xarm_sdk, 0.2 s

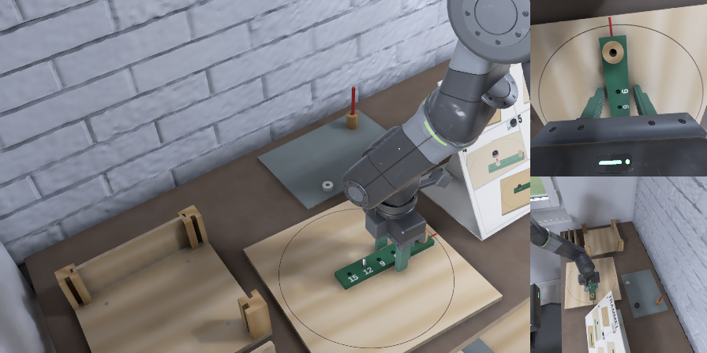R 484 0 26, 0 0 -100, -99 16 0, 48. Base. Camera 50 483 814, 64 -37 -67, -58 -80 -11
arm.set_servo_cartesian([483.5, 0.2, 25.7, 179.9, -0.2, -99.2])
arm.set_gripper_position(367)
base.move(0.0, 0.0, 0.0)

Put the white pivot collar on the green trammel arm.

arm.set_servo_cartesian([489.0, -0.9, 42.4, 179.9, -0.2, -98.9])
base.move(0.0, 0.1, 0.0)
